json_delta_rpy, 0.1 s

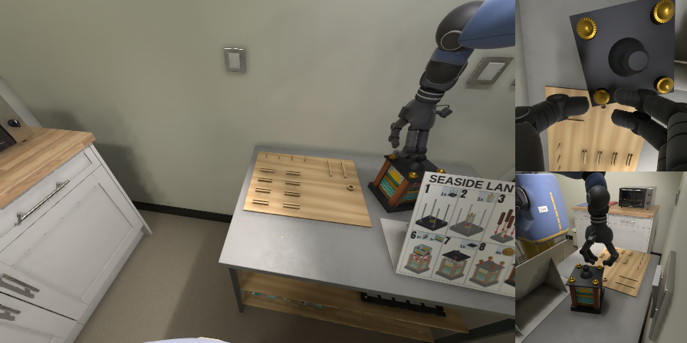R 811 -254 196, -1 0 -100, -98 -20 1, 29, tips 0 -26 159, 15 25 160, -15 24 160. Base. Camera 136 21 610, 70 24 -68, 32 -95 -1

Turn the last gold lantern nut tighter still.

{"base": {"forward": 0.0, "left": 0.1, "turn_left": 0.1}}
